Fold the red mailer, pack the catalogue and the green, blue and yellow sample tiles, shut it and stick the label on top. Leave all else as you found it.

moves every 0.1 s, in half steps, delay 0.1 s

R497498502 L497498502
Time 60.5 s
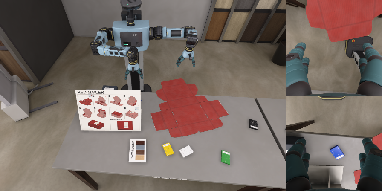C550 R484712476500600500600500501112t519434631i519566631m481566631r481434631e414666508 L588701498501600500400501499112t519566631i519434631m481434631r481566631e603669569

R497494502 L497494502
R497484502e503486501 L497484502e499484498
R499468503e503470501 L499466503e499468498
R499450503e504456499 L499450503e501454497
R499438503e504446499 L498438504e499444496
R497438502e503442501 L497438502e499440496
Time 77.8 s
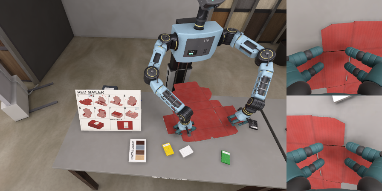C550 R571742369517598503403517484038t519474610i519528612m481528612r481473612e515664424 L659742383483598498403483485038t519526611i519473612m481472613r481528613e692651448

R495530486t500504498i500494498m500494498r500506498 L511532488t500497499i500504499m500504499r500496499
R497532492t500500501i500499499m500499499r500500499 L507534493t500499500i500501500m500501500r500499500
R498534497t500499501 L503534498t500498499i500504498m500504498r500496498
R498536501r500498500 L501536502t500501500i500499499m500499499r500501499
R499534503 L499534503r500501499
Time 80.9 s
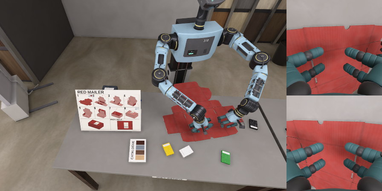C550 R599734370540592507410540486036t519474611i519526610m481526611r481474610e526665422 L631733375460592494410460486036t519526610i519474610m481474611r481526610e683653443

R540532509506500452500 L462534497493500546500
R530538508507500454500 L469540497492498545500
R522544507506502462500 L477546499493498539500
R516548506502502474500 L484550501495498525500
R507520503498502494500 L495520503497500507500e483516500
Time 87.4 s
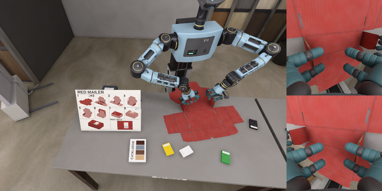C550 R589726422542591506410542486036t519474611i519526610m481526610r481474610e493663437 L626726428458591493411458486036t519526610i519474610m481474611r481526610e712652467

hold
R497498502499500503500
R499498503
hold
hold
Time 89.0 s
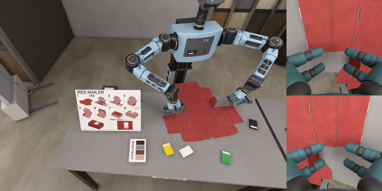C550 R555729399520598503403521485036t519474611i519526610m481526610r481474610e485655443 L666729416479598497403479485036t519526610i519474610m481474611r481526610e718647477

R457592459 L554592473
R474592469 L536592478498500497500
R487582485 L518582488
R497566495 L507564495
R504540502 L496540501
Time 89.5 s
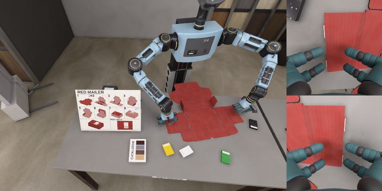C550 R545746390517598504403517485036t519474611i519526610m481526610r481474610e489660440 L678746410483598498403482485036t519526610i519474610m481474611r481526610e715652472

R512518504 L487518502
R516504506 L483506500
R519500506 L480500499
R515490504 L484490499
R511478502 L488478501
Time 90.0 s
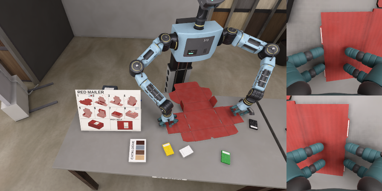C550 R547751390517599503403517485035t519474611i519526610m481526610r481474610e491663439 L676751410483599497403483485035t519526610i519474610m481474610r481526610e713655470

R511466502 L490464500
R515456504 L486456500
R523448506 L477448499
R535444508 L466444497
R548444510m500498498 L449442494i500502498m500502498
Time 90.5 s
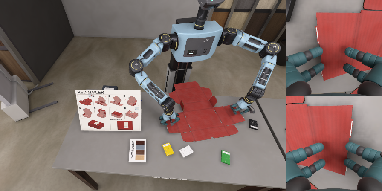C550 R549744390517599503403517485037t519474611i519527612m481528612r481474610e490661439 L674745410483599497403483485037t519526610i519473612m481472612r481526610e714652471

R564446512501500497500i500498498e517486479 L436446491
R580458513500500493500m500497497e523492474 L420458490500502507500m500503497
R587472513503500486500i500498498 L414474489497500514500i500502498
R587488513503500473500i500499499 L414488489497500527500m500501499
R573494511505500465500 L428494491495500535500
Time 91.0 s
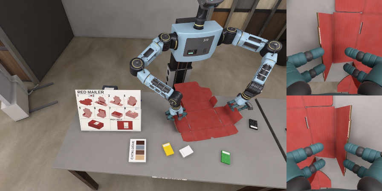C550 R561733392518598503403518485034t519474611i519524608m481524608r481474610e493658436 L662733408482598497403482485034t519526610i519476608m481476608r481526610e712649467

R517484503i500502502 L482482498497500527500i500498502m500498502
R455470495502500489500i500503503m500502503 L545468508498500511500i500497503m500498503e527488542
R403464489500500507500i500503503m500502503 L595464517500500493500m500498502e531474549
R387468488497500517500 L611470523501500484500
R415482493 L586484519503500486500
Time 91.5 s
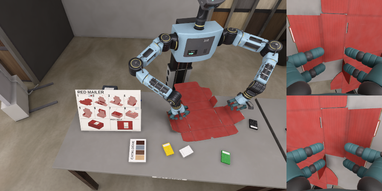C550 R562729392530595505406531485035t519474611i519526610m481525610r481474610e490657439 L662729407470595495406470486035t519526610i519474610m481475610r481526610e715649472

R452492494 L547492509
R483500497501500504500 L517498503502500496500
hold
hold
L499498503
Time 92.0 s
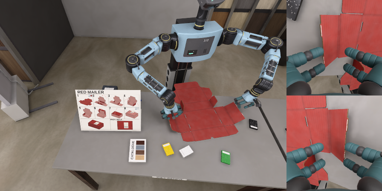C550 R551727390524597504404524485036t519474611i519526611m481526611r481474610e486655442 L673727409476597497404476485035t519526610i519474610m481474610r481526610e717647477

B500504500
R499498503 B499516499
B499531498
B499542497
B499544497
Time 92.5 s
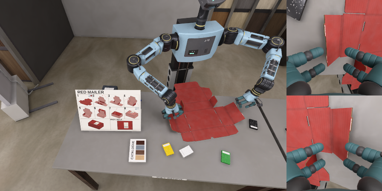C550 R555727391525597504404525485036t519474611i519526611m481526611r481474610e492655444 L676726410477597497404477486035t519526610i519474610m481474610r481526610e723647477

B499537498
B499521499
hold
hold
hold
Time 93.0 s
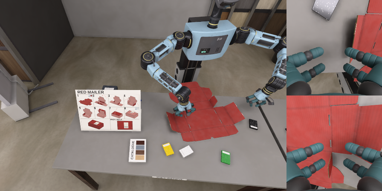C550 R572726395523597504404523486036t519474611i519526611m481526611r481474610e506655448 L694727413475597497404475486035t519526610i519474610m481474610r481526610e738647479

hold
hold
hold
R502498503
hold
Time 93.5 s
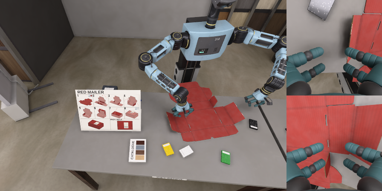C550 R570727395524597504404524486036t519474611i519526611m481526611r481474610e506655447 L692727413476597497404476486035t519526610i519474610m481474610r481526610e737647479

hold
hold
hold
R504498502t500499500m500501500r500499501 L496500501t500501501m500499501
R514498503499500506500t500487511i500514513m500514513r500485514 L463498496499500496500t500513511i500486513m500486513r500514513
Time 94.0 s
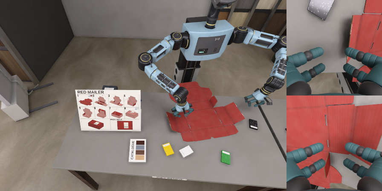C550 R570727395524597504404524486036t519474611i519526611m481526611r481474610e506655447 L692727413476597497404476486035t519526610i519474610m481474610r481526610e737647479

R524496503498500508500t500482520i500514519m500515519r500485520 L427496489502500492500t500518521i500482521m500482521r500518521
R532496505498500511500 L398494485501500487500t500514517
R536496502497500514500t500493509i500508509m500509509r500492509 L389494484503500486500
R537496504497500514500 L387496483501500487500t500502502e438492417
R539494504497500514500i500503502m500503502 L388496485501500487500t500501501
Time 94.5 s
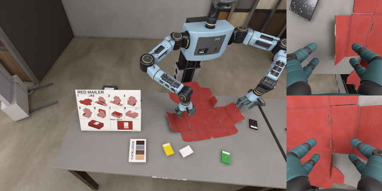C550 R575726395518598503403518486069t519456630i519541629m481541629r481459629e509656444 L678726410482598498403482486070t519543630i519456630m481457630r481544630e732647470

R539494504497498514500 L388496485501500487500
R538494506497498514500 L388494485501500487500
R538494506499500513500 L386494486501500487500
R538496506499500513500 L388496485501498487500e401498434
R537502504499500513500e540500470 L392502487501498487500
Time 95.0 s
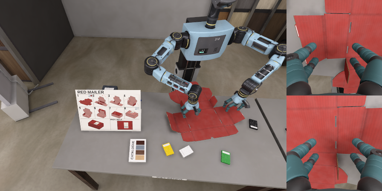C550 R582725396508600501401508485072t519456631i519544631m481544631r481456631e516656438 L654725406492600499401492486072t519544631i519456631m481456631r481544631e715646453

R534512503496500512500 L402512488501500487500
R527540503497500509500 L426540491
R518572505 L451572495499500496500
R509592503 L474594498
R505596504 L491598501
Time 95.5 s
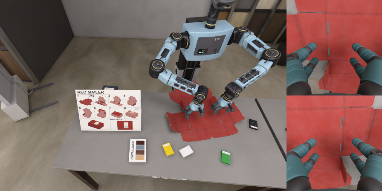C550 R588731396500600500401500485072t519456631i519544631m481544631r481456631e524658433 L636731403500600501401500485072t519544631i519456631m481456631r481544631e696649443

R502582503 L501584502
R502562503 L505564504
R501536504 L504538502
L502518503
R499510503
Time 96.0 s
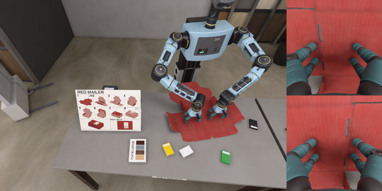C550 R589746396500600500401500485072t518456631i519545631m481545631r481456631e527665433 L634746403500600500401500485072t519544631i519456631m481456631r481544631e691658443

R499510503
Rm500499500
Li500501500
R508510504r500500501 L511510505
R523510509i500499501m500498501 L525510507
R537510511e528504488 L540510512
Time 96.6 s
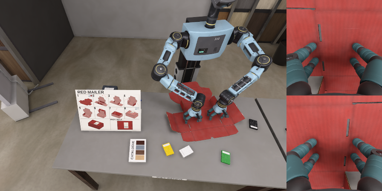C550 R589746396500600500401500485073t519457631i519546631m481545630r481457631e527666433 L634747403500600500401500485072t519544631i519456631m481457631r481545631e691659443

R547510516i500496501r500497501 L551510514m500498500
R553510517m500496501r500494501 L559510515i500498500
R555510516i500494500m500495501r500491501 L558510514m500495500r500497500e538492510
R552510515i500494500r500490501 L555510513i500497500
R552510515r500488500 L552510513t500499500i500496500m500494500r500496500
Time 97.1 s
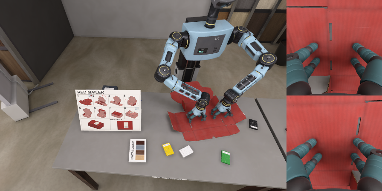C550 R598746398500600500401500485073t519456631i519545631m481546631r481463631e533666430 L643747405500600500401500485070t519545631i519459631m481459631r481546631e698657445

R551510514i500496500m500495500r500486500 L555510513i500495500
R552510515r500487500 L556510515m500494500
R545510513i500496500m500494500r500488500 L548510513t500498500i500495500r500496500
Rm500494500 L533510509i500495500
R515490507 L519490506m500496501
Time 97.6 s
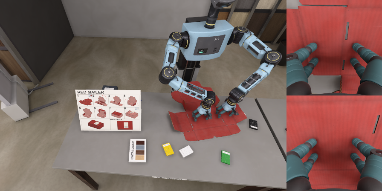C550 R607746401500600500401500485071t519457631i519543631m481545631r481452631e540668428 L652747408500600499401500485071t519544631i519457631m481455631r481544631e706655448

R505454504r500497499e495478493 L509454503i500495501
R501418502t500501500r500498500e484460491 L507418503t500499501i500498501m500499501
R494394502t500505500i500495500m500494500r500507501e477448491 L506392505t500501500i500502500m500503500r500501500
R475398503501500497500t500499500i500503500m500503500r500505500 L521398510499500503500r500502500
R447414497502500489500t500498500r500505500 L548414510498500511500m500503500
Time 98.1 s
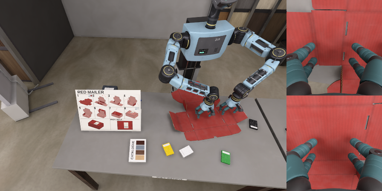C550 R608734401500600500401500485064t519459631i519539631m481539631r481450631e538663427 L655734408500600500401500485074t519544631i519454631m481453631r481542631e711649450

R418434491505500482500r500504500 L580434513498500518500m500502500e587472566
R392450484505500475500m500503500e431484530 L606450517498500526500i500501500e598482590
R377460483505500472500r500503500e383476571 L620460519498500528500e599490604
R367466483504500471500 L627464522496500529500
R387470488502500474500 L605472518497500524500
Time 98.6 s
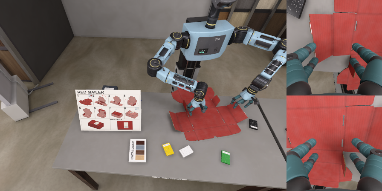C550 R590721398515599503402515485071t519456631i519543631m481543631r481455631e519657435 L673721411484599498402484485072t519544631i519456631m481456631r481543631e728643465

R429482493 L565482513497500514500
R471492496501500494500
R493500497502500499500
hold
hold
